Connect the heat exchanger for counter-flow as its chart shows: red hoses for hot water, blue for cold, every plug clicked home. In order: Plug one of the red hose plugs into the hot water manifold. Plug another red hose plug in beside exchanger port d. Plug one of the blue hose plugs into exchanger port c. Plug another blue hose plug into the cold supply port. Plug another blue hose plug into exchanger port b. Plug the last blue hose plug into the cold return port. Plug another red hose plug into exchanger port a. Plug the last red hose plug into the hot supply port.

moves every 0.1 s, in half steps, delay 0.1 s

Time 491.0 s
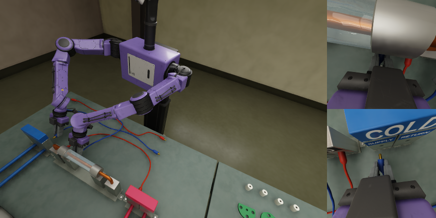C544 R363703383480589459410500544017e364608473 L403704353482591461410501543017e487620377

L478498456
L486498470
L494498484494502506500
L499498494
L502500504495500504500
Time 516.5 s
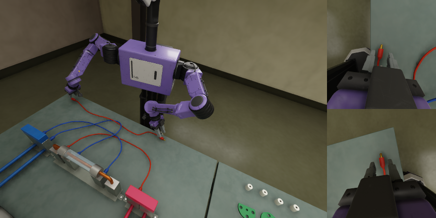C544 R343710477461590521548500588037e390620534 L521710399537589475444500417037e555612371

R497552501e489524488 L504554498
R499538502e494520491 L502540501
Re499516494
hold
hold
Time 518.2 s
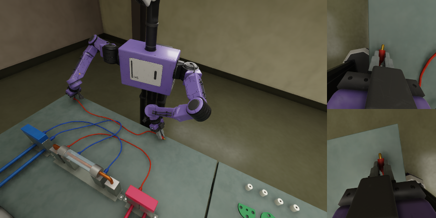C544 R343710474459590518542500591016e389619533 L522713399536589473441500419017e555612371

R534456372500468500500e434498444 L488456459500522500500
R537466355500466500500e419504423 L481466443501526498500
R539470349500466500500e412502407 L476476433500530500500
R541470346500466500500e412500392 L475480427500530500500
R541470346500466500500e417498384 L474482425500532500500
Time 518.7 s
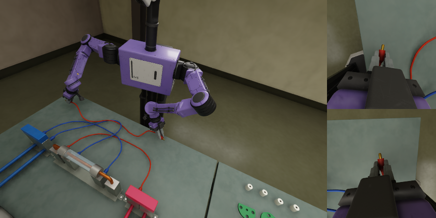C544 R350702447456589509519500598016e374618519 L518705388531590468427500431017e557603372

R542470347500466500500 L475482423500532500500
R542470347500466500500 L474482425500532500500
R546472349500466500500 L474482425499530502500
R559476358498466499500 L474482425499530502500
R576482368498466499500 L474484425499532502500e520482506
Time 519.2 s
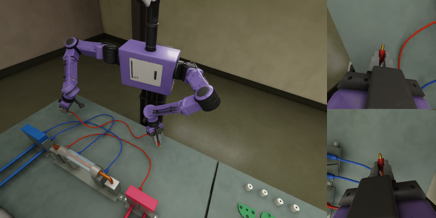C544 R357697420455589500499499600016e361616493 L514702375524590463416500446017e560597373

R597488381498466499500 L474482425500532500500e520484506
R612494394500466500500 L476482426500532500500
R626500402500466500500 L474482425500530500500
R631502405501464498500 L474482425499530502500
R633502409499466497500 L473484426499532502500
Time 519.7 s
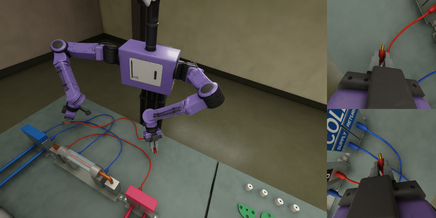C544 R376695398456589490477499597016e359610464 L509698361516590458406500465017e563594374

R633502409499466497500e541494360 L475482427499532502500
R633502409498466499500e547502369 L476482426500532500500
R634502407498466499500e556502374 L478484427500532500500
R634502407498464499500e568504377 L485488427500532500500
R634504407499466497500e576504384 L495494426500530500500
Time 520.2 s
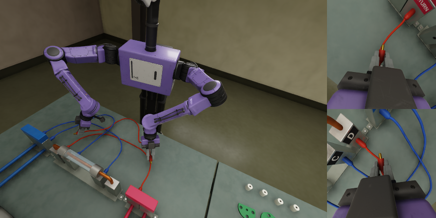C544 R402695380459589480455499589016e369609437 L504695346506590456401500486017e565593375

R634504407501466498500e579514394 L505498425499530502500
R634502407501466498500 L514502426499530502500
R636502409498466499500 L518504426497532501500
R633502409498466499500 L521506426498532499500
R634500407498464499500 L521504426498532499500
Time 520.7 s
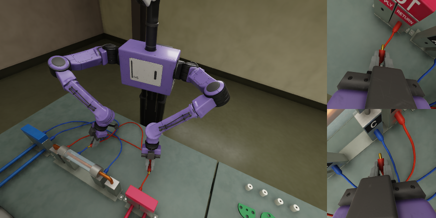C544 R427696362465589472436499577016e386611418 L505695332497589455400500506017e570594376

R633500409498466499500 L521506426500530500500
R634500407498466499500e605524443 L522508428500530500500
R632502408498466499500 L519510432500530500500
R626506409498466499500 L517516440500530500500
R614514414500468500500 L516524449499528502500
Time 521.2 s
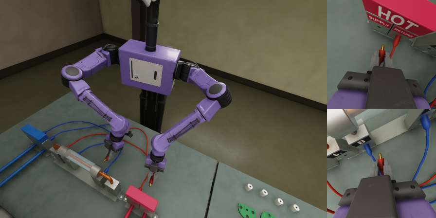C544 R453697344473589465420499561016e407615406 L509697318488590457404500527017e572597376

R594526420498470499500 L513532456499524502500
R571538429498474499500 L514534464499522502500
R545538443498480499500 L511530471500518500500
R526532459498486499500 L506522480500514500500
R511520476 L503514488
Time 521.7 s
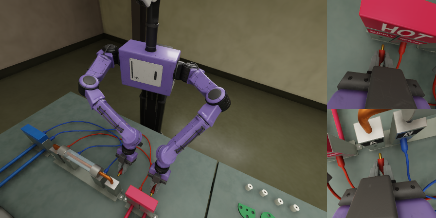C544 R470703330479590461411500545016e423623403 L511703310481589460409500541017e572602375

hold
hold
hold
hold
L503500495
L505500489
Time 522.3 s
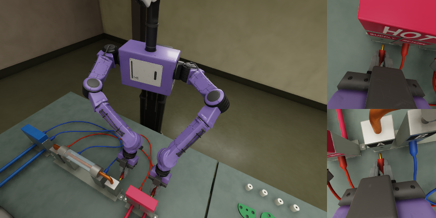C544 R471704328481589460410500543016e424624403 L512704309480589460410500544017e572603375

L503500483
R500500500 L500500481
L497500482
L495500482
L491500480
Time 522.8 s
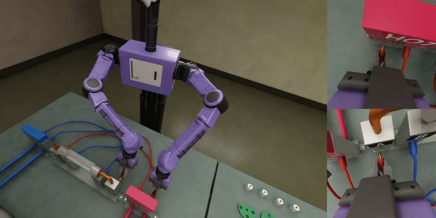C544 R470704328481589460410500543016e424624403 L512705306480589460410500544017e571605374

L489500476
L485498472498500499500
L482498465497500501500
L480498457494500501500
L479498454
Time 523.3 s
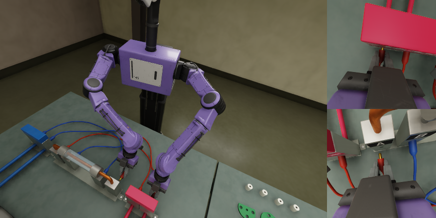C544 R471704328481589459410500543016e424624403 L510705303481590461410500543017e568607373

L479498454493500503500
L482498458
R495508492 L480498457
L481498459
R492510490 L487498473
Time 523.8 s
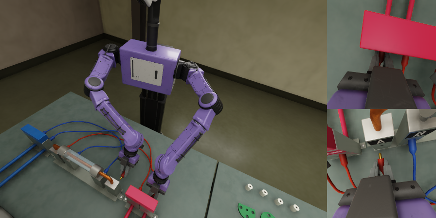C544 R471703329480589459410500543016e424624403 L510705302481590461410500543017e566609373

L492498486493500503500
L498498496
R497504493 L501500506496500502500
L503500507
hold
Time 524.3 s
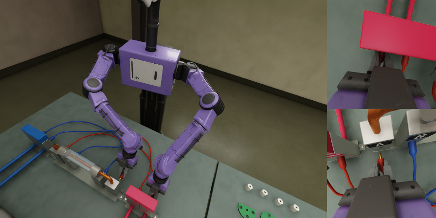C544 R470705328481589460410500543016e423624403 L510705302481590461410500543017e567606373

R503498499 L501500506
L501498506
R504498500
hold
R501498503 L503498507500500500517
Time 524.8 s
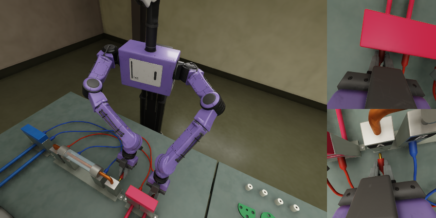C544 R470705328481590460410500543016e424624403 L510705302480589460410500543017e568606373

R493498500
R486500496 L503498507
R481500493
R479502489 L497502498
R481502485 L497502498
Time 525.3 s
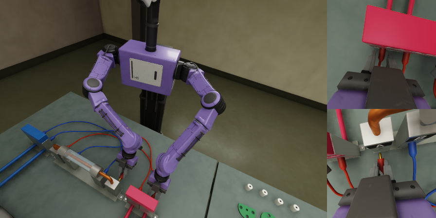C544 R469704327481589460410500543016e423624403 L511704303480589460410500543034e569606374

R486500484 L497500501
R488498481 L501492506
R491498477 L504482509
R487498473 L509464515
R480500464 L512450522
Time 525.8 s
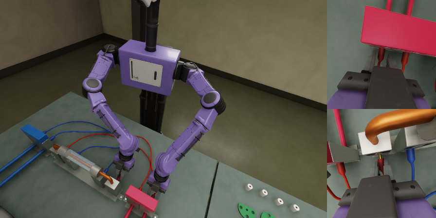C544 R467704325481590460410500543016e424625403 L511703303480589460410500543034e570604374

R475500453496502502500 L515442528
R474500451 L518442535
R473500450491500504500 L521450542
R473500450 L522462544
L519478538
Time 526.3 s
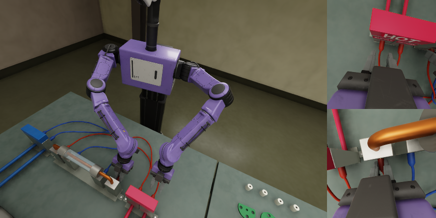C544 R466704322481591462410500544016e427626403 L515690312480589459410500543034e578595379

R477500457 L513488527
R483500470492500502500 L507498511
R490502482493500503500
R494502494
R499502502494500501500
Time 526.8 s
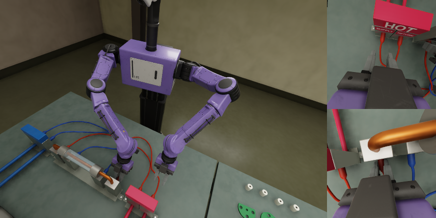C544 R466704322481590462410500544016e426625403 L517688316480589459410500543034e582593381

R500502504
hold
R500500504500500500500
hold
hold
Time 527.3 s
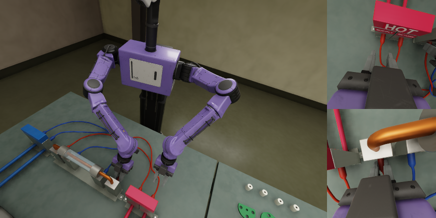C544 R465704322481589460410500543016e424625403 L516689315480589460410500543034e582593381

hold
R500500504
hold
L501498503
L502496504
hold
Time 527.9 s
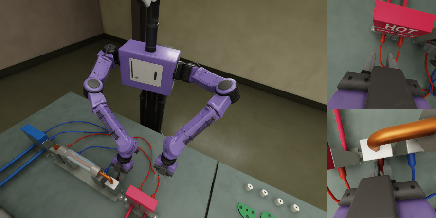C544 R465704322481589460410500543016e424624403 L517689316480589460410500543034e582593381

L501498503
hold
hold
R500500504500500500518
hold
hold
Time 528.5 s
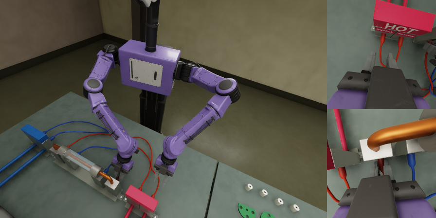C544 R465705323481589460410500543034e424624403 L517689316480589460410500543034e582593381

hold
R502494504 L501496503500500500503
R506480509e490494501 L503490507
R510456521 L506480513500500500509e521496511
R518428535 L509466523e530488519
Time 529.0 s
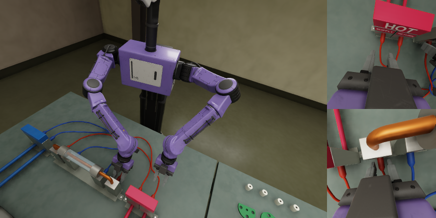C544 R466702324481589460410500543034e423623403 L517688317481589460410500543043e583592382

R527408555500500500511 L514456530500500500508e533480526
R536398575 L515446536e541476533
R543394589502502501511 L519444538500500500507e540476535
R545396597 L519444538e539476536
R543406593502500501504 L515452533e534480533
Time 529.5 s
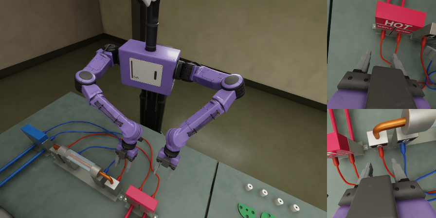C544 R472686335481589459410500543056e416610403 L520679322480589460410500543058e591588388

R535426576 L512462526
R522450554 L508476517
R511472531
L501496503500500500503
hold
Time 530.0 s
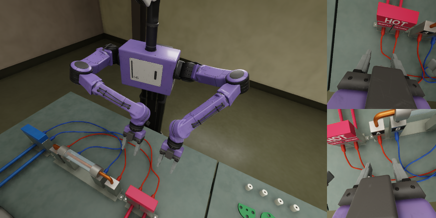C544 R477674347481589460410500543060e415603404 L522673326480589460410500543058e594586391

hold
hold
hold
hold
hold
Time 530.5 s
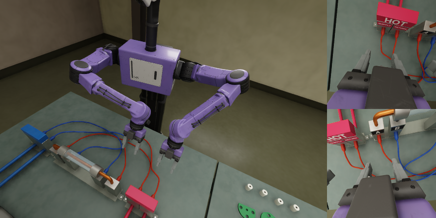C544 R477673348481590460410500543060e415603404 L522673326480589459410500543061e594586391

hold
L501500498
hold
hold
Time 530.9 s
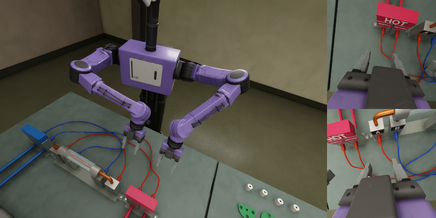C544 R477673348481590460410500543060e415603404 L522673326480589459410500543061e594586391

hold
hold
R500500500
done
